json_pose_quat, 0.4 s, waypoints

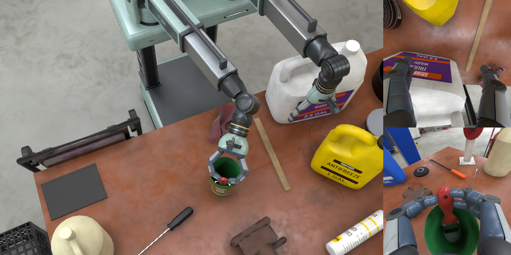R 797 -205 200, 65 -60 -47, -69 -73 -3, 21, tips 0 -24 130, 12 11 131, -12 18 132. L 683 170 195, 0 0 -100, 0 -100 0, 126, tips 0 75 145, 12 -74 147, -12 -74 147. Camera 1124 -433 1362, -41 16 -90, 38 93 0
{"right": {"position": [0.797, -0.205, 0.200], "rotation": [0.177, 0.793, -0.324, 0.484], "gripper": 0.021, "thumb": [0.000, -0.024, 0.130], "index": [0.012, 0.011, 0.131], "middle": [-0.012, 0.018, 0.132]}, "left": {"position": [0.683, 0.170, 0.195], "rotation": [0.000, -1.000, 0.001, 0.000], "gripper": 0.126, "thumb": [0.000, 0.075, 0.145], "index": [0.012, -0.074, 0.147], "middle": [-0.012, -0.074, 0.147]}}

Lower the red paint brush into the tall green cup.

{"right": {"position": [0.797, -0.204, 0.198], "rotation": [0.177, 0.793, -0.324, 0.483], "gripper": 0.046, "thumb": [0.000, -0.037, 0.132], "index": [0.012, 0.030, 0.132], "middle": [-0.012, 0.032, 0.133]}, "left": {"position": [0.683, 0.171, 0.194]}}
